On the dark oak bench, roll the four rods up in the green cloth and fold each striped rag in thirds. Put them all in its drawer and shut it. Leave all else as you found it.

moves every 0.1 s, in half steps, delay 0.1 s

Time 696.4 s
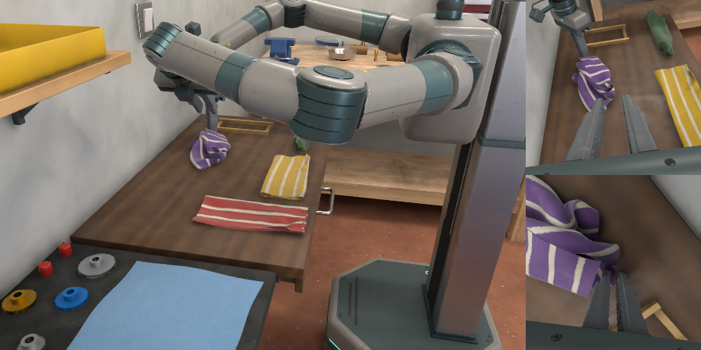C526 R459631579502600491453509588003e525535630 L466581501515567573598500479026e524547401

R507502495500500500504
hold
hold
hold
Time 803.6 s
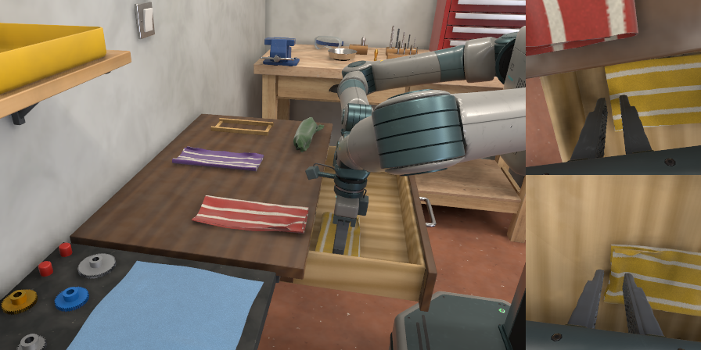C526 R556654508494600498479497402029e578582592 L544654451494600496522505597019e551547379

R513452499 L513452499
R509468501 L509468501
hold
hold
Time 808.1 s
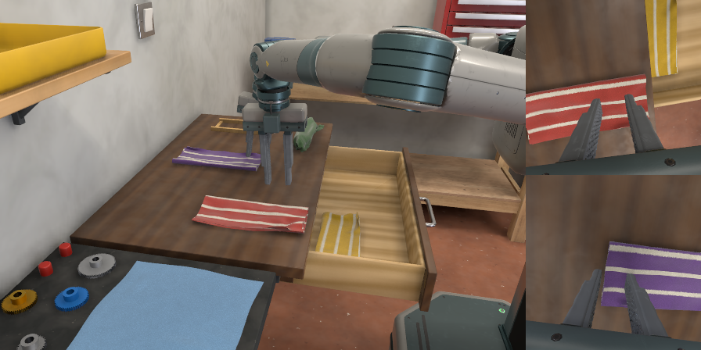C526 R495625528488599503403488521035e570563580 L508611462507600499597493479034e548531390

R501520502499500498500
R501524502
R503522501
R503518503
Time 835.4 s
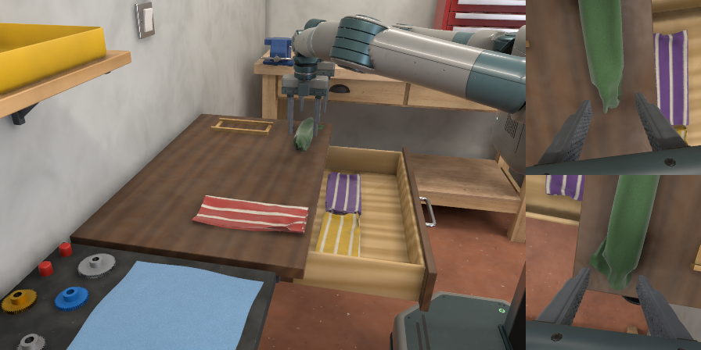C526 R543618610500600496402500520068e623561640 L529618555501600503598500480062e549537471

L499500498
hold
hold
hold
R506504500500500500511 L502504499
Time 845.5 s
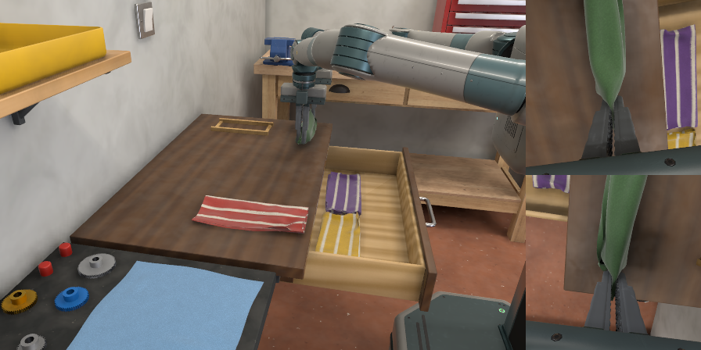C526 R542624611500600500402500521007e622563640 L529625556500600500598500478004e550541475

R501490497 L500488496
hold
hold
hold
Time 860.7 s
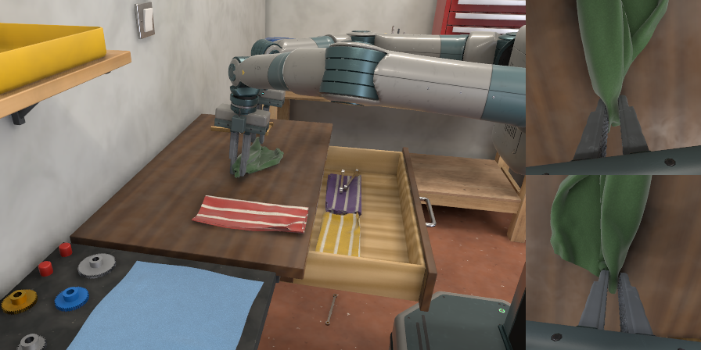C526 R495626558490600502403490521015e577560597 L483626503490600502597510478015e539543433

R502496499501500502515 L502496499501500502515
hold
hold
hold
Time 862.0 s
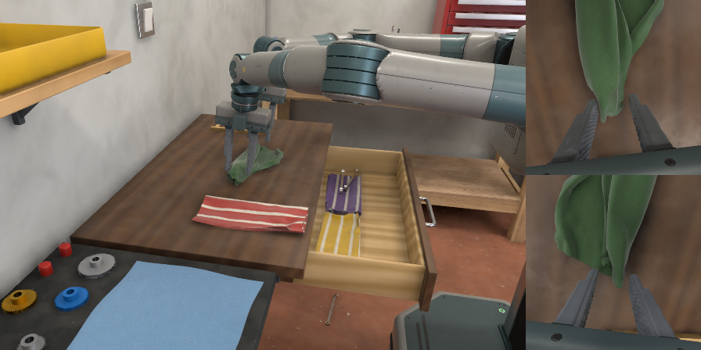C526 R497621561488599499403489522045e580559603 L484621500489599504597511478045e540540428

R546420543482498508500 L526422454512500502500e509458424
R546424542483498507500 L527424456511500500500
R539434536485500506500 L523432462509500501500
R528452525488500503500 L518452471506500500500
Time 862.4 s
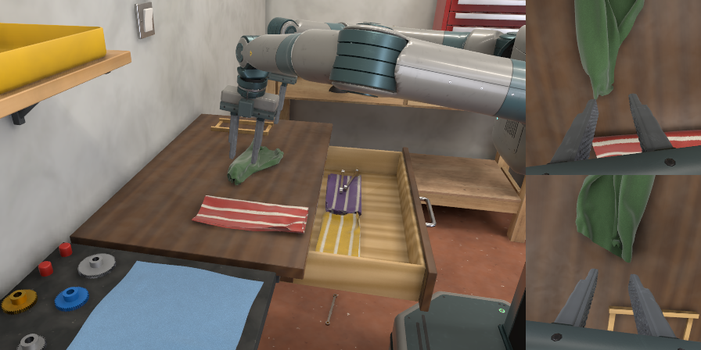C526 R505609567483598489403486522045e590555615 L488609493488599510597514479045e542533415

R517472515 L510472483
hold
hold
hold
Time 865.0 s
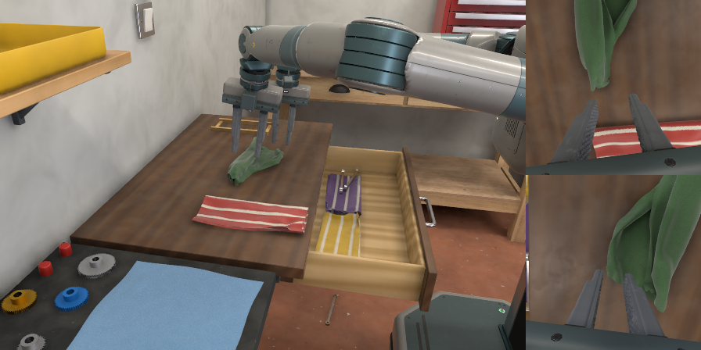C526 R513622545493600501402493521030e580559602 L489606491488599511597514479045e542531411

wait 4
R503498501
hold
hold
hold
R502510499
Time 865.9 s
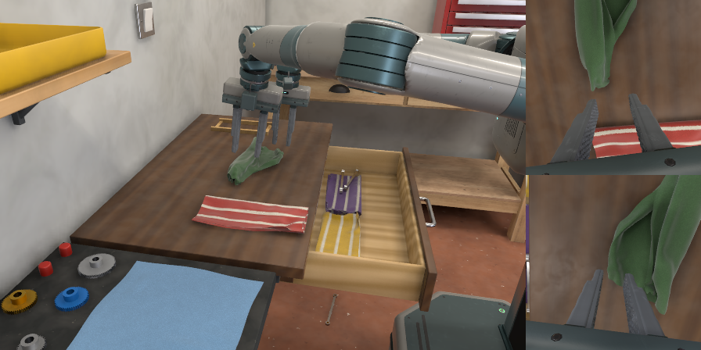C526 R513622545493600501402493521030e580559602 L489606491488599511597514479045e542531411

R501522497
R501536497501500497500
R498542496
R498542496498500496500
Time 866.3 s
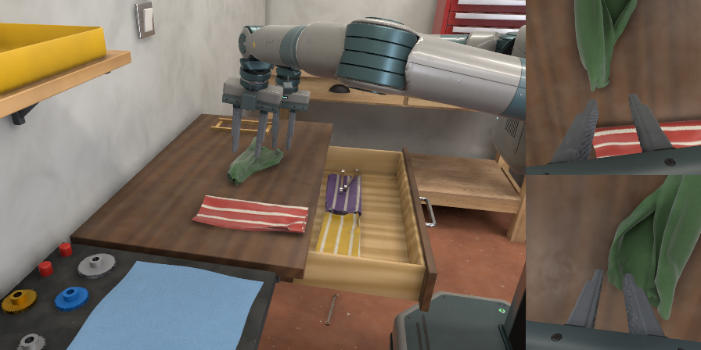C526 R513627545494600502402494521030e580562601 L489606491488599511597514479045e542531411

R501534497
hold
R502508499500500500500
R502504499500500500495
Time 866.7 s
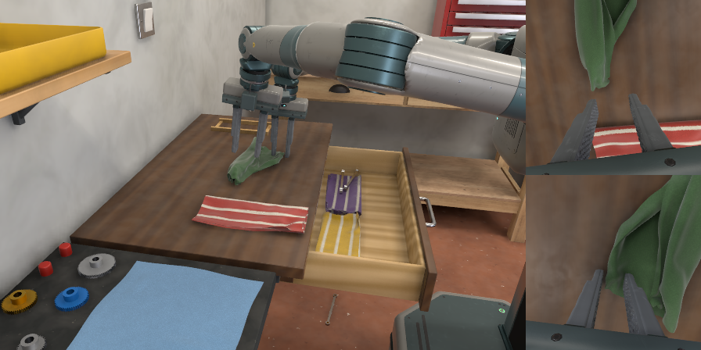C526 R513631544495600501402495521030e580564601 L489606491488599511597514479045e542531411

hold
R500504500
hold
R498504501501500502495
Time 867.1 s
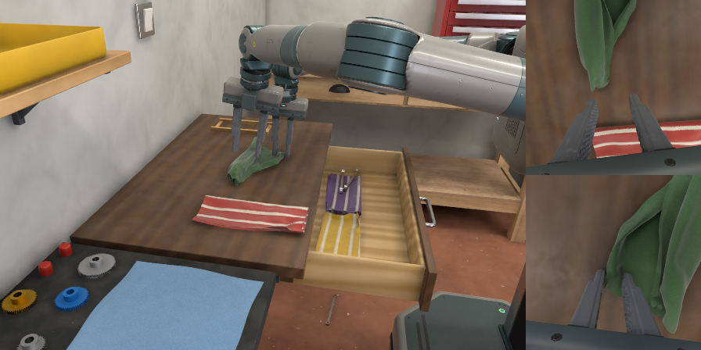C526 R513631544496600501402496521026e579564600 L489606491488599511597514479045e542531411

R496504502
R496504502501500502494
R494504500
R494502500500500500495
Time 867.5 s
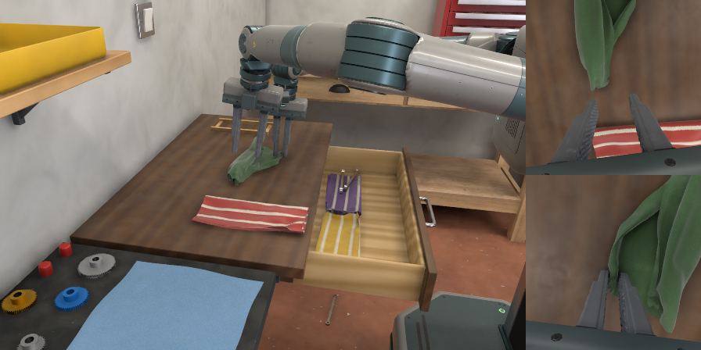C526 R513631544496600501402496521016e579564600 L489606491488599511597514479045e542531411

R492502501
R492502501500500500497
hold
R494504502
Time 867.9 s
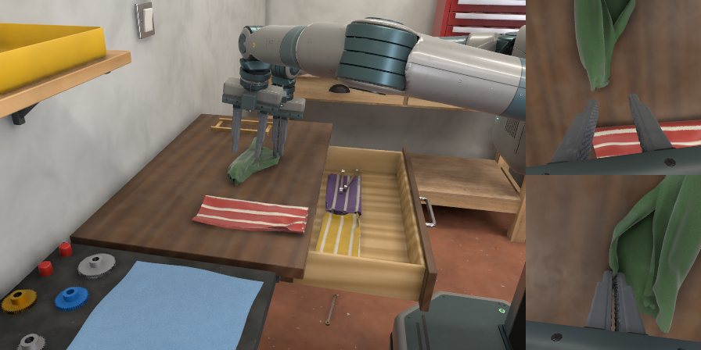C526 R511631545496600501402496521005e579564599 L489606491488599511597514479045e542531411

hold
hold
hold
R503504501500500500495
hold
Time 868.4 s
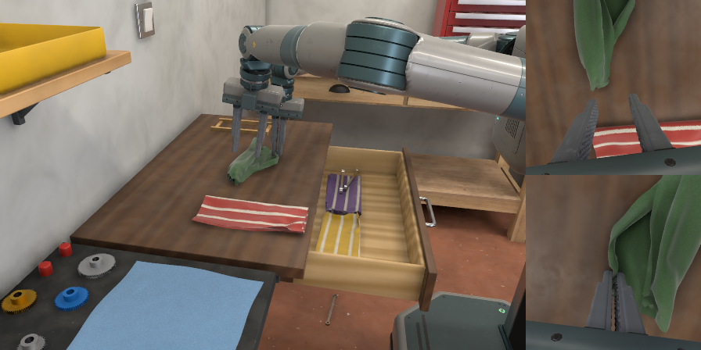C526 R510631545496600501402496521005e578564599 L489606491488599511597514479045e542531411

R501504502
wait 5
R502502499
R502498499
R503492501499500498500
R503484501500500496500
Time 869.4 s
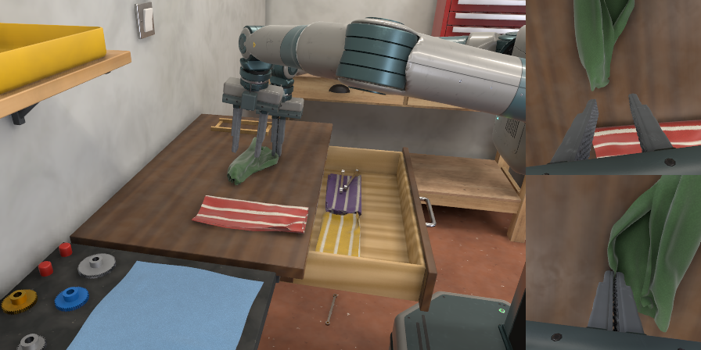C526 R510631545496600501402496521003e578564599 L489606491488599511597514479045e542531411

R503476501500500494500
R502472499
R502476499498500496500
R504484498
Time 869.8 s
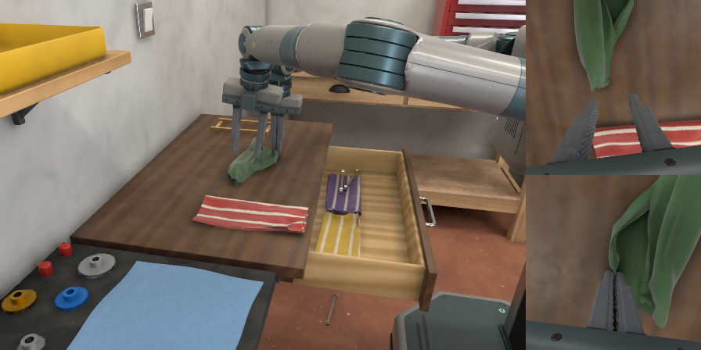C526 R510627545499600501402499521003e578562598 L489606491488599511597514479045e542531411

R502492499499500498500
R502496499
hold
hold
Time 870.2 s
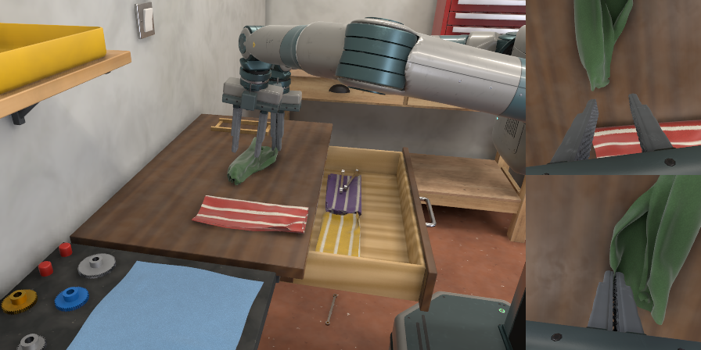C526 R510626545500600500402500521003e577561597 L489606491488599511597514479045e542531411

R502492499 L503496497502500499500
R499486498 L501494493506500500496
R497478497501500502500 L502490488510502498500
R494472496 L503488486512502497500
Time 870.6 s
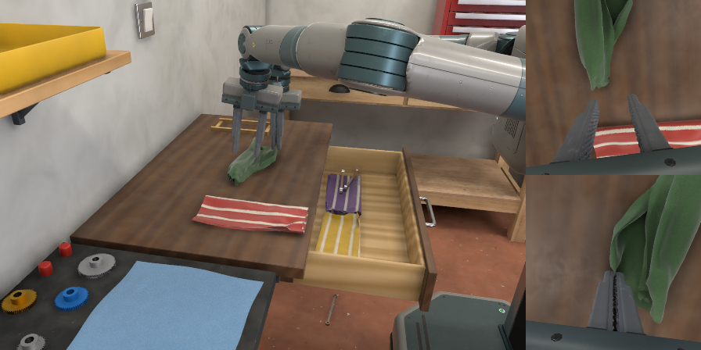C526 R510625545500600500402500521003e577561597 L489605490489598514597514480041e543532409

R493466494502500504500 L504486483514502496500
R491462495 L503486481516500496496
R491458493502500504500 L503484481517500495500
R489456494500500504500 L502484480519502494500
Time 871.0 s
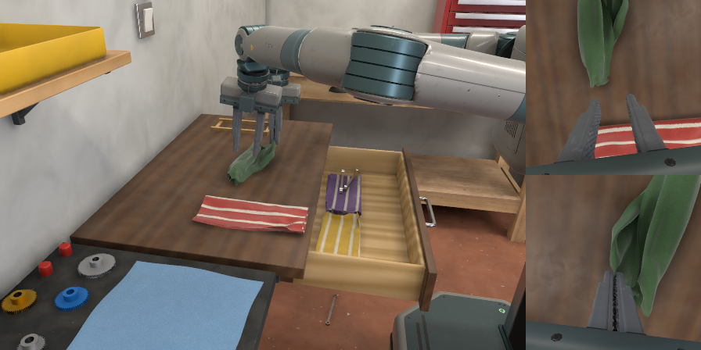C526 R508619544498600501402498521003e576557596 L489603487491597522597513480037e544534402

R489452494500500504500 L502484480518502492500
R489450494500500504500 L502482480519502494496
R489448494502500506500 L503482481521502493500
R490448496 L503484481521502493500
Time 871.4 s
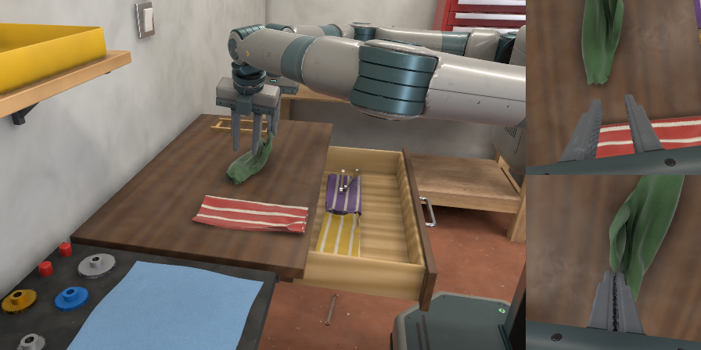C526 R506612543496600501402496521003e576554595 L489601484495595531597512480033e545536396

R490446496502500506500 L504486483521502493500
R490448498 L502488484519502494497e507520471
R493450499500500504500 L502490488517500495500
R494450500500500504500 L501492493517500495500
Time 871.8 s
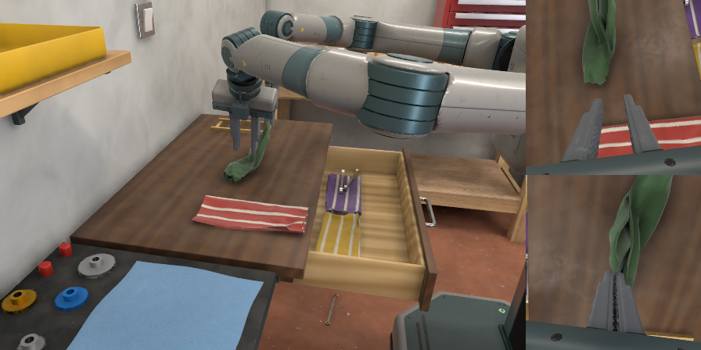C526 R504603542493600502402493521003e575548593 L489599481499590543598510481030e547540388

R494450500500500504500 L503494497516500497500
R494450502500500504500 L503496501516502497500
R496446502500500504500 L503498501516502496500
R496446502498500505500 L503498503516502496500
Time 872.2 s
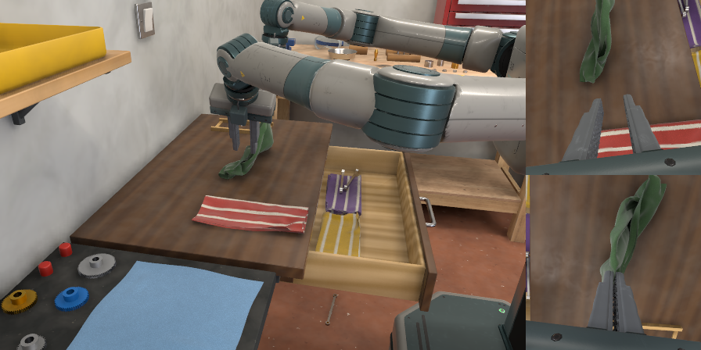C526 R502596542491600502403491521003e575545592 L489598481501586551598510481030e548543385

R496444502498500505500 L504498505516500496500
R496442502496500506500 L504498505516500496500
R496438502496500506500 L504498505517500495500
R497438503494500507500 L502496506518502497500
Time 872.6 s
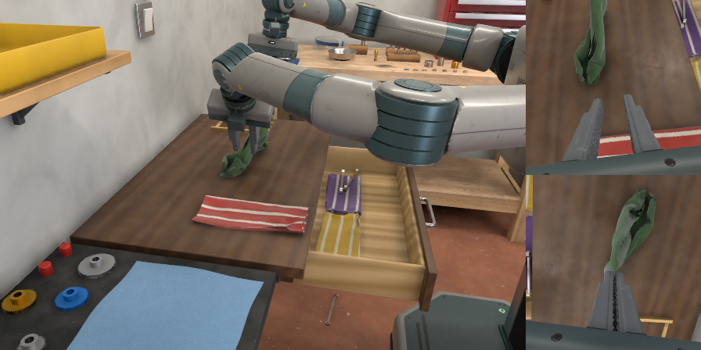C526 R501587542488599500403488521003e576540592 L490599481503581558598509482030e549547383

R497436503494500507500 L503498507518502497500
R497438503493500505500 L503498507516502497500
R497436503493500505500 L505498507516500496500
R496436502493500505500 L503498507516500496500
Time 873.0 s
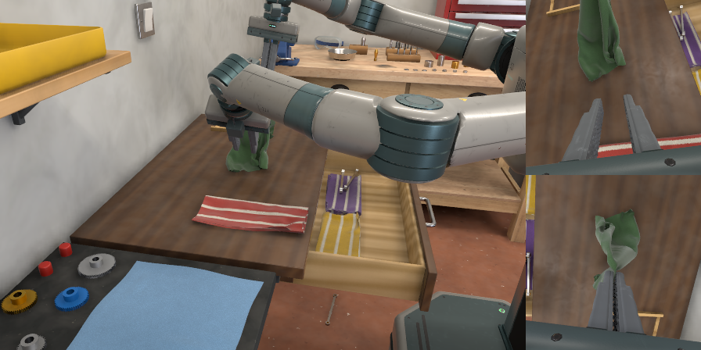C526 R500575542484599496403486521003e577534592 L490599482506574567598509482030e549552380

R498438501492500508500 L503498507516500496500
R498440501492500508500 L504498509516500496500
R499440503492500508500 L504496509514502498500
R499442503492500506500 L506498508514502498500e500520500
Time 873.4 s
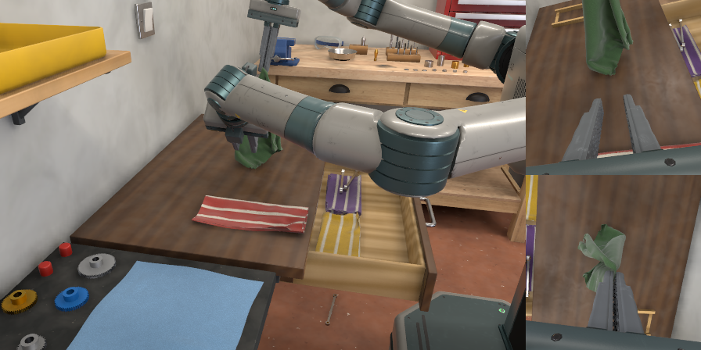C526 R499567542481598493404483522003e578531593 L490598483507569572598508482030e550555379

R499444503493498505500 L506498508512502497500
R499448503493498505500 L505498507512500497500
R498452501493500505500 L505498507512500497500
R498456501493500505500 L503498507512500497500
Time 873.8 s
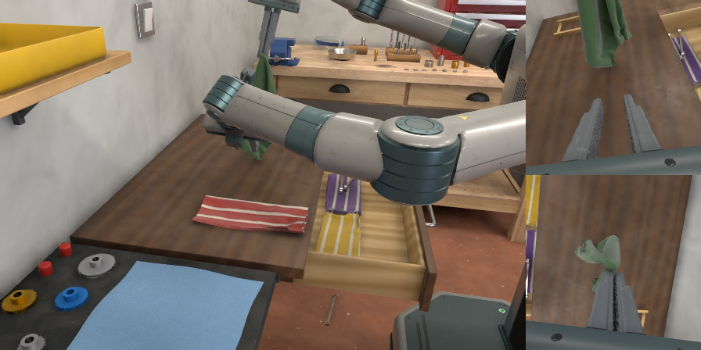C526 R499558543478597489404481522003e579527593 L490599485509563577598508482030e550558379

R499458503495500504500 L503498507510500498500
R501462502495500504500 L502498506508500499500
R501468502 L504496505508500499500
R501474502497500503500
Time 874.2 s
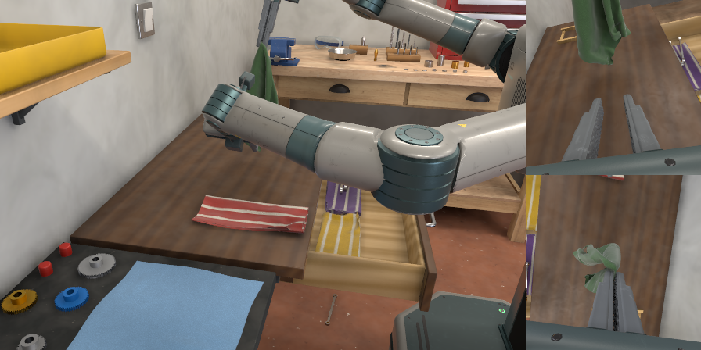C526 R498551543476596486405480523003e580524592 L490598485510559580598508482030e551561378

hold
R503490501
hold
hold
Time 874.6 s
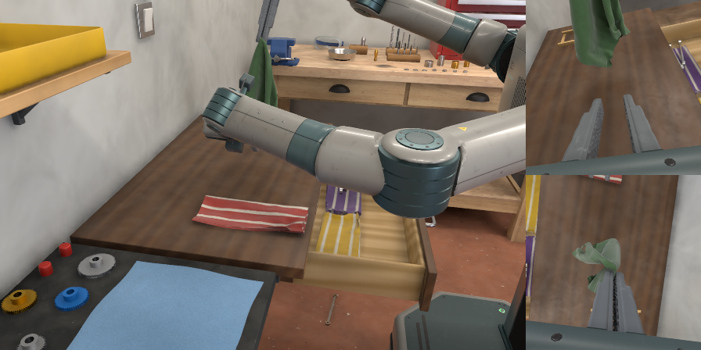C526 R498549543475596485405479523003e580522592 L491599486510557581598508483030e551562378

hold
hold
hold
L503498503
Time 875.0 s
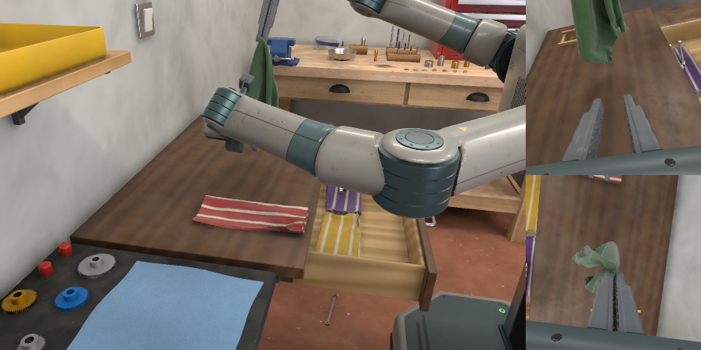C526 R498549543475596485405479523003e580522592 L491599486510557581598508483030e551562378

R503498503 L502498506
hold
hold
hold
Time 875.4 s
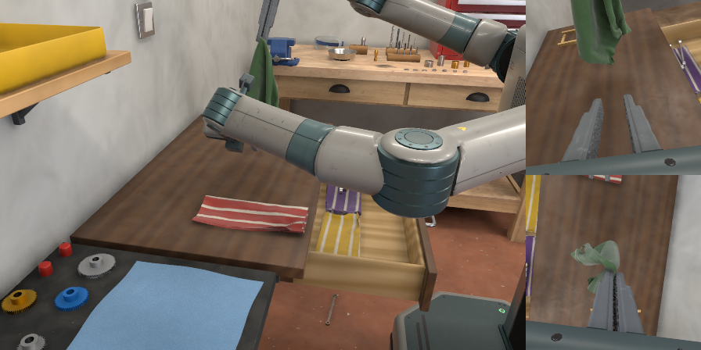C526 R498549543475596485405479523003e580522592 L491599486510557581598508482030e551562378

hold
hold
hold
hold
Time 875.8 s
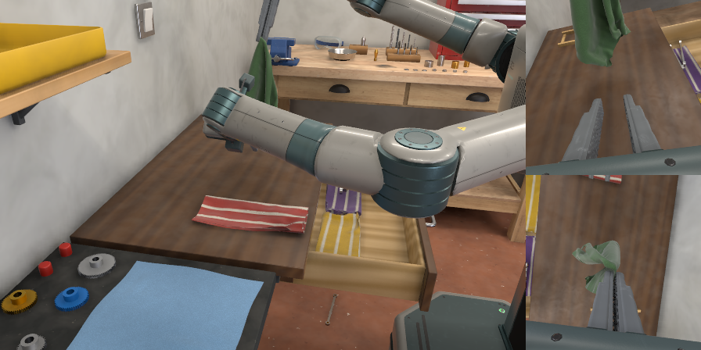C526 R498549543475596485405479523003e580522592 L491599486510557581598508483030e551562378

hold
hold
hold
hold
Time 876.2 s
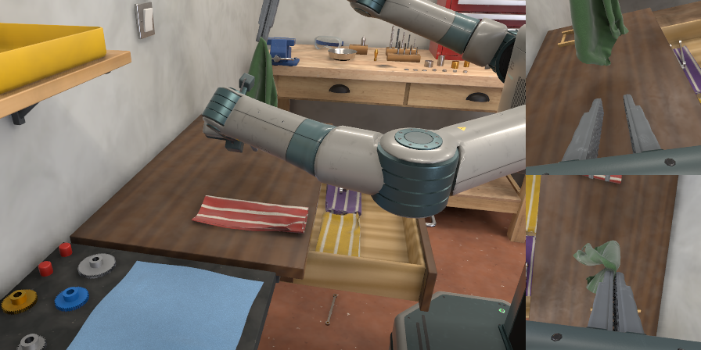C526 R498549543475596485405479523003e580522592 L491599486510557581598508483030e551562378

hold
hold
hold
hold
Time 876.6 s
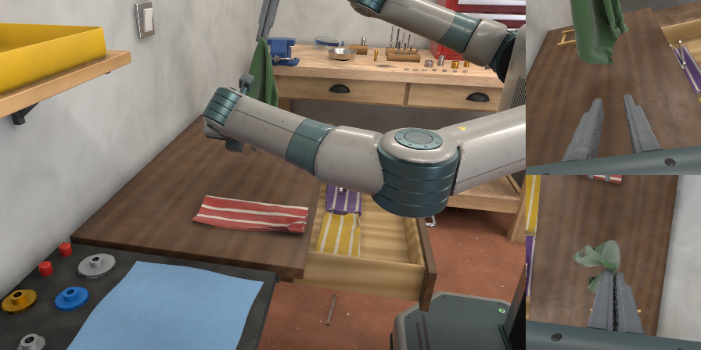C526 R498549543475596485405479523003e580522592 L491599486510557581598508483030e551562378

hold
hold
hold
hold
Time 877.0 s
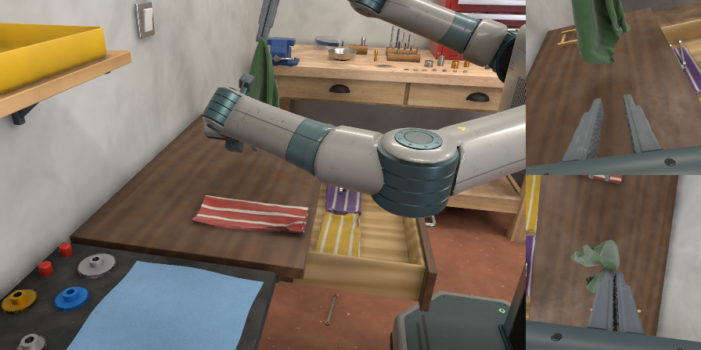C526 R498549543475596485405479523003e580522592 L491599486510557581598508483030e551562378

hold
hold
hold
hold
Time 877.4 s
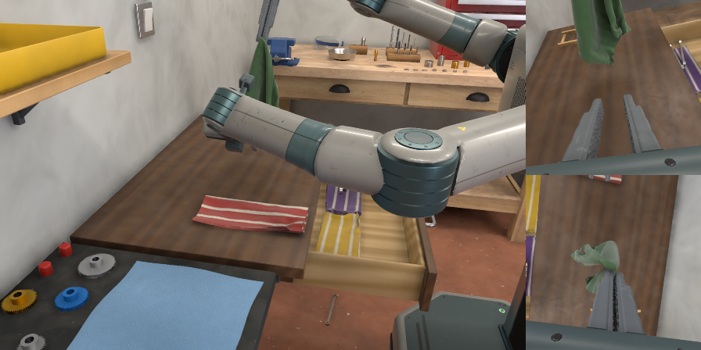C526 R498549543475596485405479523003e580522592 L491599486510557581598508483030e551562378

hold
hold
hold
hold
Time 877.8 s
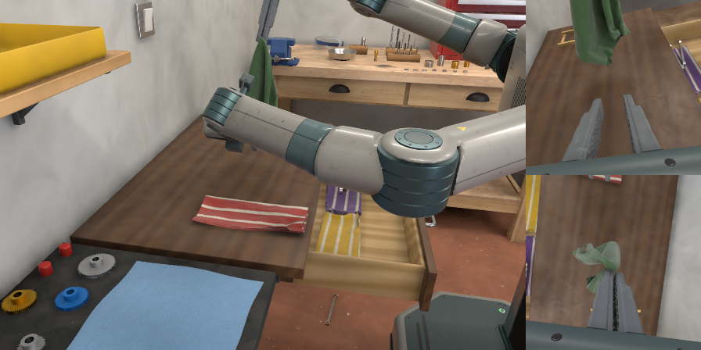C526 R498549543475596485405479523003e580522592 L491599486510557581598508483030e551562378

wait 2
L506496508502502499500
L508494518504504498500
L511492532505506496500
L513492542505508496500
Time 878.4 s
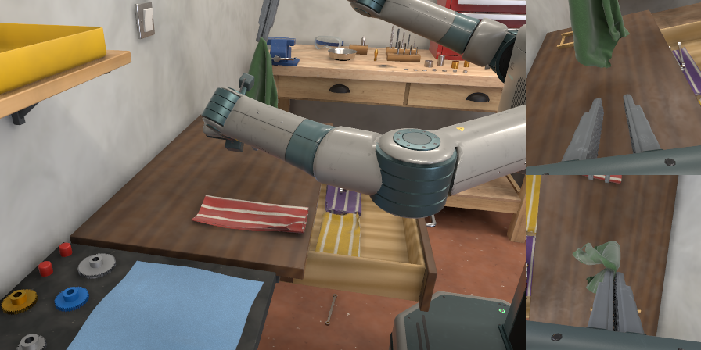C526 R498549543475596485405479523003e580522592 L491598488512556582598507481030e550563380

L515490552507510495500
L516490558507512495500e479506552
L518490564508512492500
L519488566508512492500
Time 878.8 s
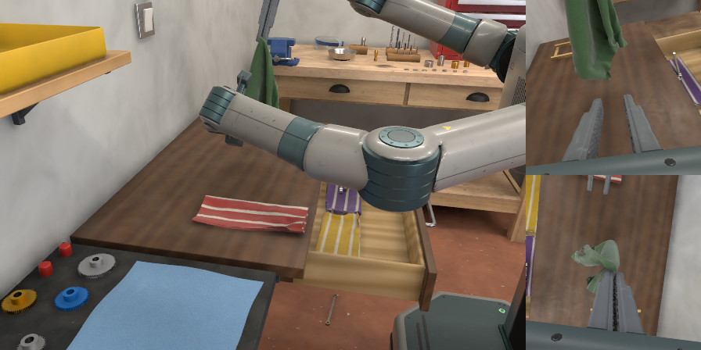C526 R498549543475596485405479523003e580522592 L493597496518553583597505476030e548564385

L520488568508512492500
L520488568508512494500
L520488568508512494500
L518488564510512494500e483514568
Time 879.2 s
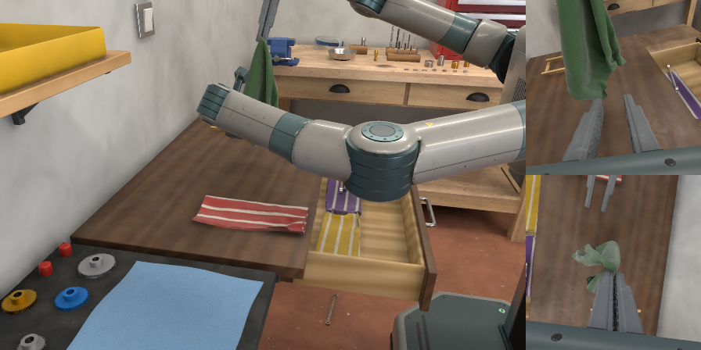C526 R498549543475596485405479523003e580523592 L496596507526548584595502469030e544566394

L518490558508510494500e483508563
L515490552508508494500
L514490544507506497500
R504498500 L510492535506506498500
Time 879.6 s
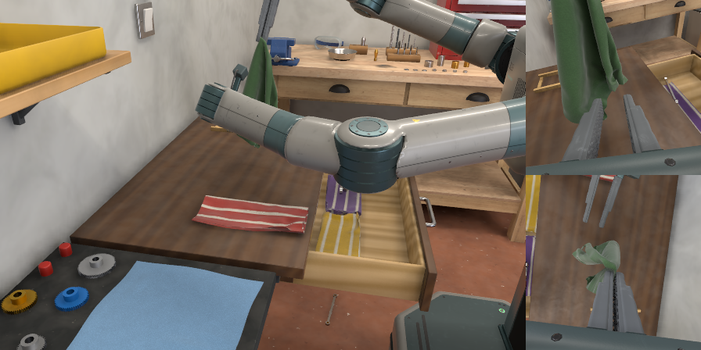C526 R498549543475596485405479523003e580523592 L498594517533543584593500464030e542567404

L509494522504504498500
hold
hold
Le500514511
